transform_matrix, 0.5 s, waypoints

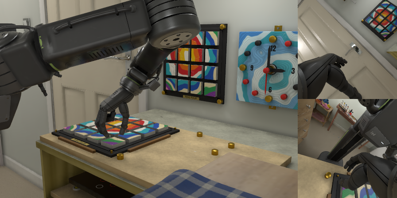R 339 -189 84, 0 1 -100, -90 44 0, 28, tips 13 19 104, 20 60 105, 5 60 106, -8 34 56, -18 33 50. L 499 379 130, 71 0 -71, -71 0 -71, 81, tips 13 10 103, 18 -89 104, 3 -90 105, -11 -90 102, -24 -88 86. Base. Camera -187 -801 344, 72 66 -21, 68 -74 -1
right matrix: -0.437 -0.899 0.002 0.339 -0.899 0.437 0.008 -0.189 -0.008 0.001 -1.000 0.084; gripper: 0.028; thumb: 0.013 0.019 0.104; index: 0.020 0.060 0.105; middle: 0.005 0.060 0.106; ring: -0.008 0.034 0.056; little: -0.018 0.033 0.050
left matrix: 0.001 -0.708 0.706 0.499 -1.000 0.001 0.002 0.379 -0.002 -0.706 -0.708 0.130; gripper: 0.081; thumb: 0.013 0.010 0.103; index: 0.018 -0.089 0.104; middle: 0.003 -0.090 0.105; ring: -0.011 -0.090 0.102; little: -0.024 -0.088 0.086
base: 0.000 0.000 0.000

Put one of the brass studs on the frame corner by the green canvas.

right matrix: -0.505 -0.863 0.002 0.334 -0.863 0.505 -0.001 -0.218 -0.001 -0.002 -1.000 0.056; gripper: 0.029; thumb: 0.012 0.018 0.104; ring: -0.008 0.034 0.055
left matrix: 0.002 -0.708 0.706 0.499 -1.000 0.001 0.004 0.379 -0.003 -0.706 -0.708 0.130
